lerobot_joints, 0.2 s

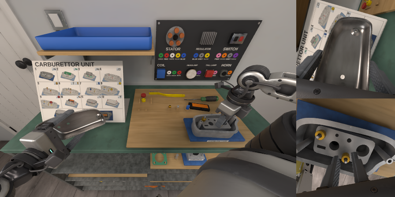R joints 91 126 -96 135 -94 87 12, 176 -449 88, -1 1 -100, -6 -100 0, 23. L joints 94 48 -128 129 -36 -42 -141, 446 45 135, 71 -68 -20, -25 3 -97, 89. Torso joints 406. Base. Head -33 40. Camera 112 -46 448, 64 -42 -64, -54 -84 0
{"right_j1.pos": 90.7, "right_j2.pos": 126.2, "right_j3.pos": -95.8, "right_j4.pos": 134.8, "right_j5.pos": -93.6, "right_j6.pos": 86.9, "right_j7.pos": 11.9, "right_grip.pos": 21, "left_j1.pos": 94.2, "left_j2.pos": 48.1, "left_j3.pos": -128.2, "left_j4.pos": 129.1, "left_j5.pos": -36.2, "left_j6.pos": -42.3, "left_j7.pos": -141.4, "left_grip.pos": 81, "t1.pos": 405.5, "forward.pos": 0.0, "left.pos": 0.0, "turn_left.pos": 0.0, "pan.pos": -33.0, "tilt.pos": 40.0}

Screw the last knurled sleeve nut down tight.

{"right_j1.pos": 90.7, "right_j2.pos": 126.4, "right_j3.pos": -96.3, "right_j4.pos": 134.7, "right_j5.pos": -93.8, "right_j6.pos": 86.1, "right_j7.pos": -18.4, "right_grip.pos": 21, "left_j1.pos": 93.8, "left_j2.pos": 48.0, "left_j3.pos": -128.2, "left_j4.pos": 128.8, "left_j5.pos": -36.7, "left_j6.pos": -42.5, "left_j7.pos": -141.2, "left_grip.pos": 72, "t1.pos": 407.8, "forward.pos": 0.0, "left.pos": 0.0, "turn_left.pos": 0.0, "pan.pos": -32.9, "tilt.pos": 40.0}
